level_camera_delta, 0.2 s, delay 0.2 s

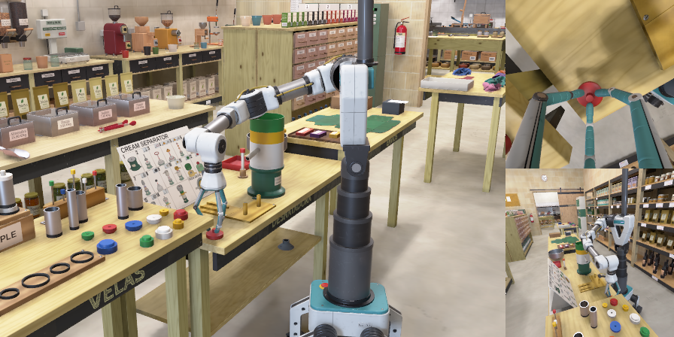R -130 741 1739, 0 100 0, 100 0 -8, 24, tips 0 -19 199, 16 9 199, -16 9 199. Base. Camera 773, 0 29 96, 100 0 0

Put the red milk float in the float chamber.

R500503500500500500497t500502500i499499500m501500500 B500500500
